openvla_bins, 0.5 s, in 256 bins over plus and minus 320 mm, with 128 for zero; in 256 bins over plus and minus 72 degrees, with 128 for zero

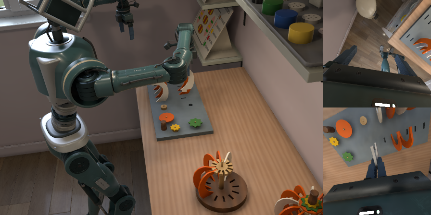R 117 -161 1648, 8 80 59, -2 -59 80, 5. L -184 -395 1916, 7 80 59, 50 48 -72, 110. Base. Camera 1902, -7 -81 -59

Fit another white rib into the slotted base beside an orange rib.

131 152 78 131 162 153 0 128 128 128 128 128 128 255 128 128 128
